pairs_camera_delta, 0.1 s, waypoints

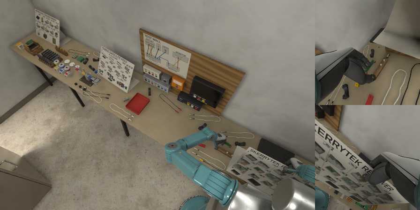R 692 356 977, -10 65 75, 55 -60 59, 0, tips 16 42 122, 21 53 124, 5 55 124. L 441 286 1280, 13 71 69, -87 42 -27, 32, tips 15 -24 124, 21 -70 126, 4 -70 125. Base. Camera 1418, 1 -54 -84

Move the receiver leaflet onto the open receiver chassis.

R: position x=+61 y=+11 z=-8 rotation rx=-0.3 ry=-0.3 rz=-0.4 thumb thumb_x=+3 thumb_y=+25 thumb_z=-13 index index_x=-2 index_y=-21 index_z=-12 middle middle_x=+0 middle_y=-7 middle_z=-4 | L: position x=+0 y=+0 z=+0 rotation rx=+0.0 ry=-0.4 rz=+0.2 grip=-1 thumb thumb_x=+0 thumb_y=+0 thumb_z=+0 index index_x=+1 index_y=-1 index_z=+0 middle middle_x=+1 middle_y=+1 middle_z=+0 | base forward=+0 left=+0 turn_left=+0.0
